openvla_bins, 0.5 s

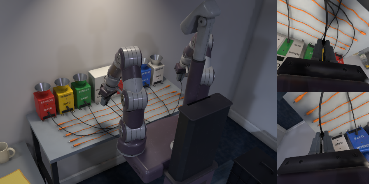R 258 -85 1836, -15 61 78, -96 9 -26, 11. L -183 56 1575, -31 66 68, -61 40 -68, 10. Base. Camera 1907, 7 -82 -57

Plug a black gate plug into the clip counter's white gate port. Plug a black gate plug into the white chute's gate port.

109 123 192 141 92 109 0 154 110 216 133 157 159 1 128 128 128
